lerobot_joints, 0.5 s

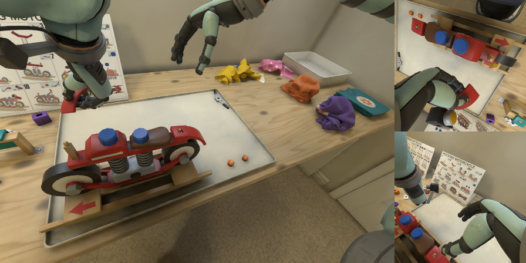R joints 149 88 -104 109 144 -69 65, 508 -162 316, -24 44 -86, 96 21 -15, 61, tips 12 2 105, 17 76 105, 3 76 106. L joints 135 41 -88 90 134 -108 2, 553 45 238, 44 67 -60, 2 66 75, 2, tips 13 -36 104, 18 -51 105, 3 -51 105. Torso joints 114. Base. Head -25 31. Camera 238 -40 452, 58 -37 -73, -41 -90 13
{"right_j1.pos": 148.7, "right_j2.pos": 88.1, "right_j3.pos": -104.3, "right_j4.pos": 108.8, "right_j5.pos": 144.0, "right_j6.pos": -69.1, "right_j7.pos": 65.4, "right_grip.pos": 75, "right_thumb_x.pos": 12.4, "right_thumb_y.pos": 2.4, "right_thumb_z.pos": 104.7, "right_index_x.pos": 17.4, "right_index_y.pos": 75.6, "right_index_z.pos": 105.4, "right_middle_x.pos": 3.2, "right_middle_y.pos": 76.1, "right_middle_z.pos": 105.5, "left_j1.pos": 135.2, "left_j2.pos": 40.6, "left_j3.pos": -88.3, "left_j4.pos": 89.6, "left_j5.pos": 133.6, "left_j6.pos": -108.5, "left_j7.pos": 1.8, "left_grip.pos": 3, "left_thumb_x.pos": 12.8, "left_thumb_y.pos": -35.7, "left_thumb_z.pos": 104.0, "left_index_x.pos": 17.8, "left_index_y.pos": -50.7, "left_index_z.pos": 104.8, "left_middle_x.pos": 3.1, "left_middle_y.pos": -50.9, "left_middle_z.pos": 105.3, "t1.pos": 114.0, "forward.pos": 0.0, "left.pos": 0.0, "turn_left.pos": 0.0, "pan.pos": -25.3, "tilt.pos": 30.9}

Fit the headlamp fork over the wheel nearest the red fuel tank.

{"right_j1.pos": 148.1, "right_j2.pos": 64.3, "right_j3.pos": -97.6, "right_j4.pos": 92.9, "right_j5.pos": 145.6, "right_j6.pos": -78.7, "right_j7.pos": 79.6, "right_grip.pos": 75, "right_thumb_x.pos": 12.5, "right_thumb_y.pos": 2.5, "right_thumb_z.pos": 104.7, "right_index_x.pos": 17.4, "right_index_y.pos": 75.2, "right_index_z.pos": 105.4, "right_middle_x.pos": 3.2, "right_middle_y.pos": 76.3, "right_middle_z.pos": 105.6, "left_j1.pos": 143.4, "left_j2.pos": 38.0, "left_j3.pos": -88.0, "left_j4.pos": 99.0, "left_j5.pos": 138.9, "left_j6.pos": -121.3, "left_j7.pos": -9.9, "left_grip.pos": 0, "left_thumb_x.pos": 13.3, "left_thumb_y.pos": -45.1, "left_thumb_z.pos": 100.6, "left_index_x.pos": 17.3, "left_index_y.pos": -45.3, "left_index_z.pos": 103.2, "left_middle_x.pos": 3.4, "left_middle_y.pos": -46.1, "left_middle_z.pos": 103.3, "t1.pos": 115.1, "forward.pos": 0.0, "left.pos": 0.0, "turn_left.pos": 0.0, "pan.pos": -25.3, "tilt.pos": 30.9}
